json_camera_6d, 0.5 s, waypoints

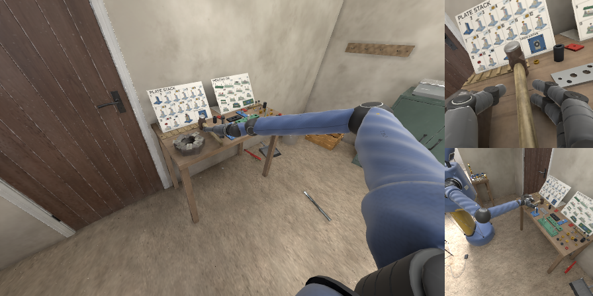R -85 -124 1007, -61 -11 78, 79 -2 61, 49, tips 0 -36 177, 15 36 178, -15 35 178. Base. Head -14 38. Camera 1384, 0 -78 -62
{"arm": {"position": [-0.085, -0.124, 1.007], "rotation": [0.054, -0.994, -0.095, 0.789, -0.016, 0.614], "gripper": 0.049, "thumb": [0.000, -0.036, 0.177], "index": [0.015, 0.036, 0.178], "middle": [-0.015, 0.035, 0.178]}, "base": [0.000, 0.000, 0.000], "head": [-0.243, 0.663]}

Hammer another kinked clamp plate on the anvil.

{"arm": {"position": [-0.083, -0.113, 1.019], "rotation": [0.106, -0.977, -0.185, 0.781, -0.034, 0.624], "gripper": 0.038, "thumb": [0.000, -0.034, 0.177], "index": [0.015, 0.033, 0.178], "middle": [-0.015, 0.033, 0.178]}, "base": [0.000, 0.000, 0.000], "head": [-0.243, 0.664]}
